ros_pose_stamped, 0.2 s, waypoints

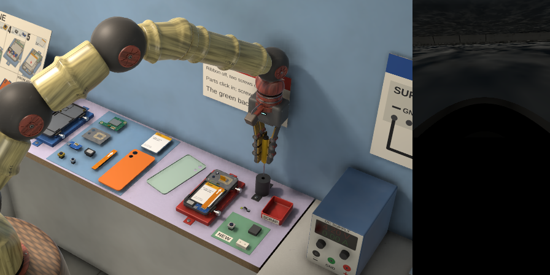R 723 -257 131, 0 0 -100, 10 -100 0, 15. Camera -438 -1000 1280, 61 49 -62, 63 -78 0
pose: {position: {x: 0.7228, y: -0.2570, z: 0.1313}, orientation: {x: -0.999, y: -0.049, z: -0.002, w: 0.002}}
gripper: {position: 0.0148}

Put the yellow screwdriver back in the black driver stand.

pose: {position: {x: 0.7226, y: -0.2571, z: 0.1283}, orientation: {x: -0.999, y: -0.050, z: -0.002, w: 0.002}}
gripper: {position: 0.0000}
